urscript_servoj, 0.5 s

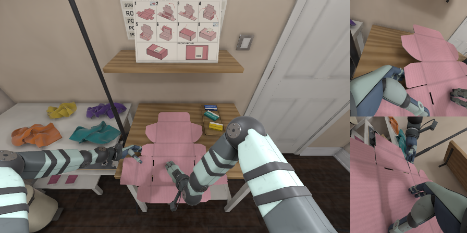R joints 104 -4 30 118 8 66 -38, 437 13 796, 39 3 -92, 74 59 33, 81, tips 12 -10 103, 18 89 104, 4 92 105, -11 90 102. L joints 99 48 30 90 -17 -16 -6, 522 173 831, -17 -86 -48, -94 0 34, 81, tips 13 11 103, 18 -89 104, 4 -90 105, -11 -90 102. Torso joints 715. Base. Head 0 42. Camera 134 2 1455, 74 0 -67, 0 -100 0
servoj([1.8131, -0.0671, 0.5171, 2.0521, 0.1414, 1.1569, -0.6634]) # right
rq_move(0) # right
set_thumb([0.012, -0.010, 0.103]) # right
set_index([0.018, 0.089, 0.104]) # right
set_middle([0.004, 0.092, 0.105]) # right
set_ring([-0.011, 0.090, 0.102]) # right
servoj([1.7236, 0.8313, 0.5321, 1.5764, -0.2996, -0.2817, -0.1061]) # left
rq_move(0) # left
set_thumb([0.013, 0.011, 0.103]) # left
set_index([0.018, -0.089, 0.104]) # left
set_middle([0.004, -0.090, 0.105]) # left
set_ring([-0.011, -0.090, 0.102]) # left
set_torso([0.715])
set_base([0.000, 0.000, 0.0000])
set_head([0.0017, 0.7317])

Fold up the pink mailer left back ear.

servoj([1.8463, 0.0111, 0.5606, 1.9676, 0.1710, 0.7824, -0.6289]) # right
rq_move(24) # right
set_thumb([0.015, -0.005, 0.104]) # right
set_middle([0.003, 0.088, 0.106]) # right
servoj([1.7420, 0.7650, 0.4935, 1.5517, -0.3467, -0.3384, -0.2898]) # left
set_thumb([0.013, 0.010, 0.103]) # left
set_torso([0.716])
set_base([0.000, 0.000, -0.0001])
